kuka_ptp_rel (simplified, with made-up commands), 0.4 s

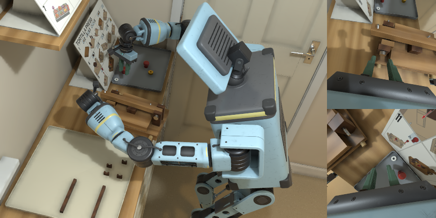R joints 108 45 -79 79 -92 92 -26, 589 -309 98, 2 9 -100, 86 -52 -3, 30. L joints 100 9 -67 52 -81 78 -61, 617 -25 98, -10 -61 -79, -99 15 0, 33. Torso joints 429. Base. Camera 266 1184 1380, 5 -71 -71, -98 -17 10

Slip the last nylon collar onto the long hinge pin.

R: PTP_REL {A1 -1.10, A2 -5.74, A3 -2.07, A4 -11.64, A5 -4.55, A6 -0.53, A7 17.72}
